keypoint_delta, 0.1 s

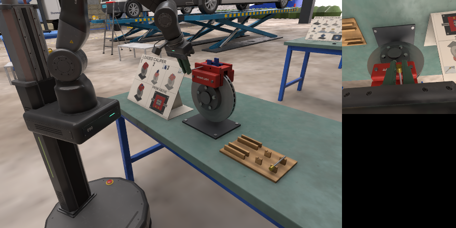R 54 226 859, 32 91 26, -63 0 78, 12. Camera 515, -2 44 90, 100 4 0

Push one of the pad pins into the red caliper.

R514500512494499510509499492
